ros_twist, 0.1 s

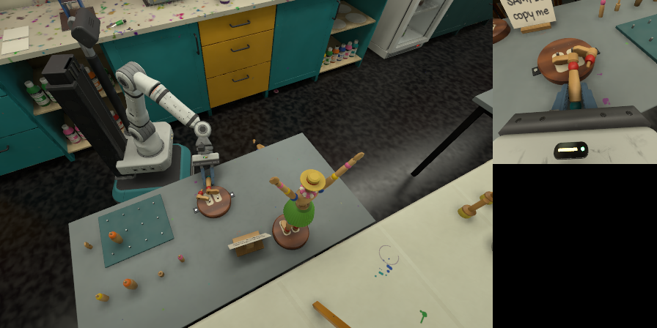R 434 -454 739, 2 -80 -59, -100 -3 1, 25. Base. Camera 525 -1020 1662, 7 57 -82, 99 -11 1

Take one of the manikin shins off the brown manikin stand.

twist: {linear: {x: 0.000, y: 0.000, z: 0.000}, angular: {x: 0.00, y: 0.00, z: 0.00}}
gripper: {position: 0.000}
cmd_vel: {linear: {x: 0.000, y: 0.000}, angular: {z: 0.00}}
